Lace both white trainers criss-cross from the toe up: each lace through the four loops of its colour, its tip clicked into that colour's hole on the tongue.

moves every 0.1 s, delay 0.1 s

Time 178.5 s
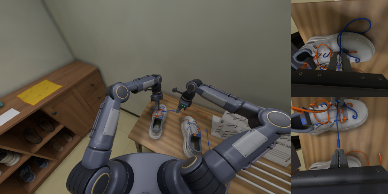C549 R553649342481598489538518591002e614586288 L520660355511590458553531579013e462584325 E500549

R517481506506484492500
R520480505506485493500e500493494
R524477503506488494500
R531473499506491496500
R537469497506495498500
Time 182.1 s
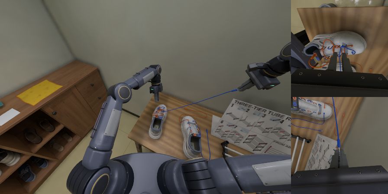C549 R623592340498598522497478598002e614565256 L518645362511590458553531579013e464584324 E500549

R478505501500511503500 L495498498502507496500
R471508501500515504500 L494498497502510495500
R466509502501517505500 L494498497502512493500
R463510503501518506500e496495497 L494498497502513493500
R463510502500519506500e495495499 L494497497503513493500
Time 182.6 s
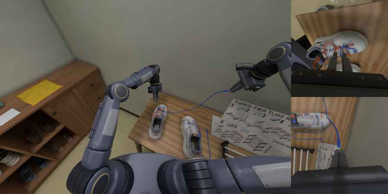C549 R612596341497597522518479596002e612563253 L516645362512590458566524571013e461582324 E500549

R464510502500519507500 L494498496503513493500
R464509503500519506500 L493498497502512493500
R464510503499519506500 L493498497502512493500
R464511504499519506500 L494498497503513493500
R466513505500519506500 L494498497503513493500
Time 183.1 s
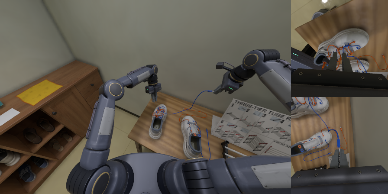C549 R593601343494597523552483584002e608558253 L513644361514590459583512555013e456579324 E500549

R469516509500519506500 L494497497503513493500
R473520512500519506500 L493498496503513493500
R477523516500519505500e499502519 L494498497503512493500
R479525517500519505500e501505523 L494498497503512493500
R479527519500519505500e501506525 L494497497503513493500
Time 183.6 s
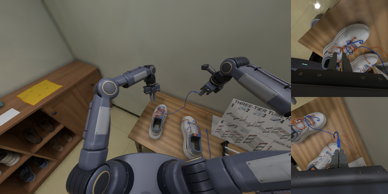C549 R579611349493597525578490561002e604555259 L511643360516590461594498535013e451577324 E500549

R478527519501519505500e500506526 L493498497503513494500
R479526517501519505500e499507526 L493498497503513494500
R480527515500519504500e498508526 L494498497504513493500
R483530511500520503500e497507524 L494497497504512493500
R485533506500520502500e497506521 L493498497503512494500
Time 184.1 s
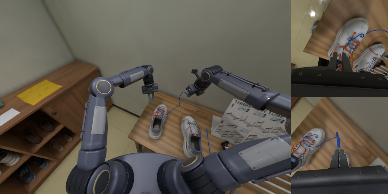C549 R568626359493596527595498531002e604558272 L508643359518591462598485511013e445576323 E500549

R488537500500520502500 L494498496503513494500
R489541495500520501500 L493498497504513494500
R491542492501519500500 L494497497504513494500
R491541491501518499500e495507520 L494497497503513493500
R490539487501516500500e496509519 L494498497503513493500
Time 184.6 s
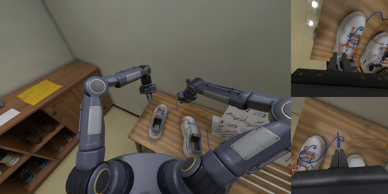C549 R563646359501596528600500496002e601560281 L505642357520591464596474488013e440575322 E500549

R489537483502513500500e496507516 L494498497504512494500
R488536476503509500500e496506513 L493498496504513494500
R488533472503506499500e497506513 L494498496504513494500
R487533470503505499500e497510515 L494498497504513494500
R488532472503504499500e499514518 L494498497504512494500
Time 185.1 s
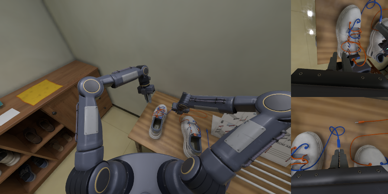C549 R557666350508595531597499476002e599564289 L502641356522591465587465464013e435574322 E500549

R489529475502503500500 L494498497504512494500
R491524479502502500500 L494498497504513494500
R493518484501502500500 L494498497504513494500
R496512489 L494497497504513494500
R498508493 L494498497505513494500e489504500
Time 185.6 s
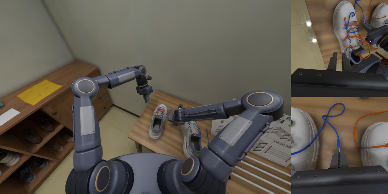C549 R552680338510594534596500471002e599572298 L499640355524591466572460443013e430574321 E500549

R499505496500500500526 L494498497505513494500
R500502498 L494498497504512495500
L494498497504513495500
R500496499 L494498497504513494500
R500492500498500500500 L494498497505512494500
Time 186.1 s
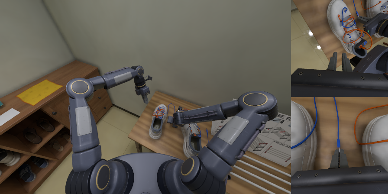C549 R552683336510594534596500471006e600574299 L497640354525591467552459425013e425575320 E500549

R500491502494500501500 L494498497505512494500
R501492505489500503500 L494497497505513494500
R502494507486500505500 L494498497504513495500
R502495509483500506500 L494498497505513495500
R502497508483500505500 L495498497505513495500
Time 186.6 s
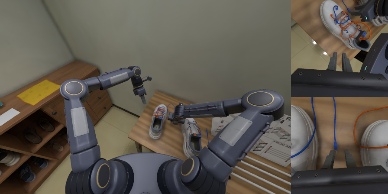C549 R553680338507598520596499471028e599570297 L494639353528591469529461412013e420576319 E500549

R502497507482500505500 L494498497505513494500
R502496507482500506500 L494498497505512495500
R502495507483500506500 L495498497504511495500
R501496505486500505500e503521511 L497498497503509496500
R501497503490499503500 L497499498502506498500
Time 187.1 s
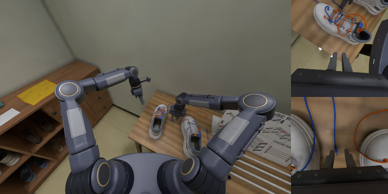C549 R554678343497599489596500471028e601578301 L491638352529591471505468405013e416576317 E500549

R500499501495499501500
R500499500498500500500
hold
R500499499
hold
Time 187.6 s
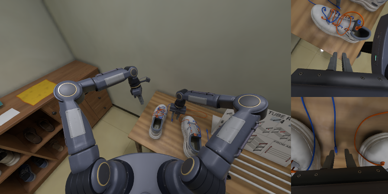C549 R554677344494598479596500471028e601582303 L491638352529591471500469405013e415576317 E500549

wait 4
R497502500501500500489
R494506500 L500499499
R492510500500501500500
R492512501
R495511501501501500500 L500500499
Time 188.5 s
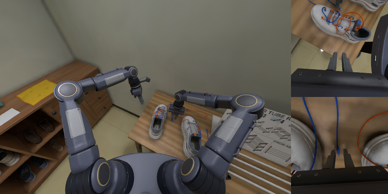C549 R552680344494598480596500470017e600583304 L491638352529591471500469405013e415576317 E500549

R498509500
R500506499
R500503499
hold
hold
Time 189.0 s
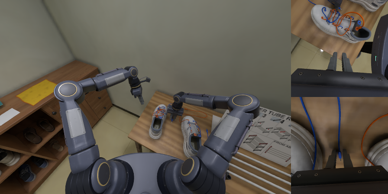C549 R551684345494598481595500470017e600585306 L491638352529591471500469405013e415576317 E500549

R500500499500500500483
hold
hold
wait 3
R499497499500501500500
R499494498499504500500
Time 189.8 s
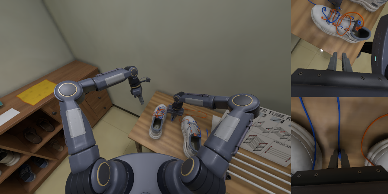C549 R551684345494598481595500470007e600585306 L491638352529591471500469405013e415576317 E500549

R499487498498509501500
R498480497497513501500e504492492
R498475497498517501500e504489490
R497475495498518500500
R496477495499519499500
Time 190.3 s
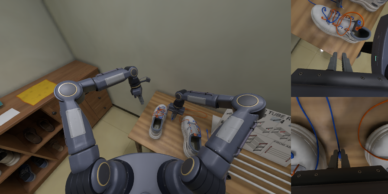C549 R551677344489597479588500453007e601581303 L491638352529591471500469405013e415576317 E500549

R495479494501519498500
R495480493502520497500
R495480492502520497500
R495481493502519498500
R495481493502519498500e496482485
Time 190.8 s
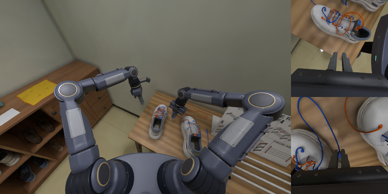C549 R549666341486598485567498426007e599570296 L491638352529591471500469405013e415577317 E500549

R495481493502520498500
R495481493501520498500
R493482496500518498500
R490485499497517496500
R486489504494515493500
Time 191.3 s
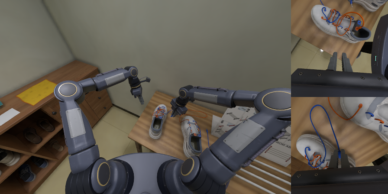C549 R546656338486599492537498407007e595559289 L491638352529591471500469405013e415576317 E500549

R482491509491513491500
R480493512490512489500 L500502499
R479493512489512488500 L501506499500500499500
R479495511491511489500e473514534 L503514498
R479499510492509491500 L504523497e499513507
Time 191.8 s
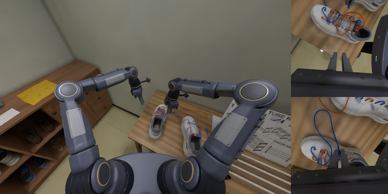C549 R537652343499598479512479403007e584561301 L491639352530591471500469405013e415577317 E500549

R479504507494506493500 L506529497501500500500e499516508
R481509503497503496500 L506530497501500499500
R486510500 L505524497
R491508499 L504518497
R495505499 L503510499
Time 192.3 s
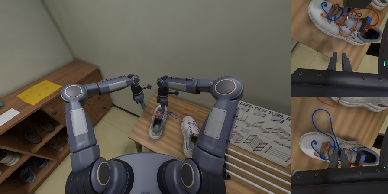C549 R528655346507595470500470405007e574567312 L494653351531591471499470405013e415584320 E500549

hold
L500501499
hold
L500499499
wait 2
R501499499
L501499499
